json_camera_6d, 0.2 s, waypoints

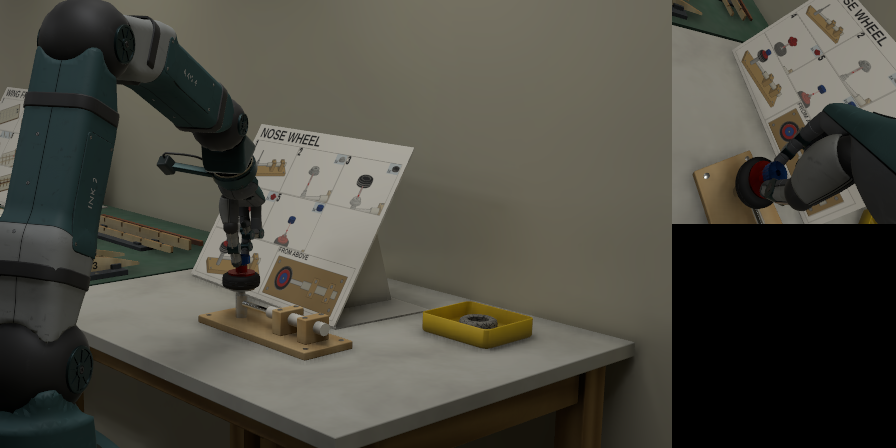R -141 46 1678, -1 98 18, 32 -17 93, 10, tips 15 28 125, 16 63 126, 7 44 72. Base. Camera 1314, 2 -98 -18
{"arm": {"position": [-0.141, 0.046, 1.678], "rotation": [-0.949, -0.070, 0.308, 0.316, -0.169, 0.934], "gripper": 0.010, "thumb": [0.015, 0.028, 0.125], "index": [0.016, 0.063, 0.126], "middle": [0.007, 0.044, 0.072]}, "base": [0.000, 0.000, 0.000]}

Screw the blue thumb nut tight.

{"arm": {"position": [-0.141, 0.046, 1.678], "rotation": [-0.949, -0.071, 0.309, 0.316, -0.169, 0.933], "gripper": 0.013, "thumb": [0.018, 0.025, 0.125], "index": [0.015, 0.067, 0.126], "middle": [0.007, 0.044, 0.071]}, "base": [0.000, 0.000, 0.000]}
